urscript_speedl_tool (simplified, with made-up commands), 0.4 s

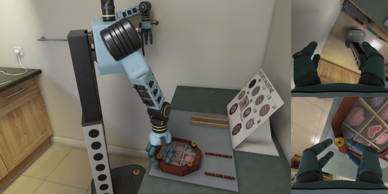R 37 598 641, 1 100 -8, 98 1 22, 31, tips 19 -24 131, 19 24 131, -19 24 131, -19 -24 131. L -5 286 1474, 0 100 0, 25 0 -97, 106, tips 19 61 131, 19 -61 131, -19 -61 131, -19 61 131. Base. Camera 662, -2 44 90, 100 4 0

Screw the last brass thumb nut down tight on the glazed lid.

right: speedl(in_tool([-0.001, 0.000, 0.000, -0.01, 0.00, -0.12]), a=5)
right: rq_move(184)
right: set_thumb([0.000, 0.000, 0.000])
right: set_index([0.000, 0.000, 0.000])
right: set_middle([0.000, 0.000, 0.000])
right: set_ring([0.000, 0.000, 0.000])
left: speedl(in_tool([0.000, 0.000, 0.000, 0.00, 0.00, 0.00]), a=5)
left: rq_move(13)
left: set_thumb([0.000, 0.000, 0.000])
left: set_index([0.000, 0.000, 0.000])
left: set_middle([0.000, 0.000, 0.000])
left: set_ring([0.000, 0.000, 0.000])
set_base([0.000, 0.000, 0.000])
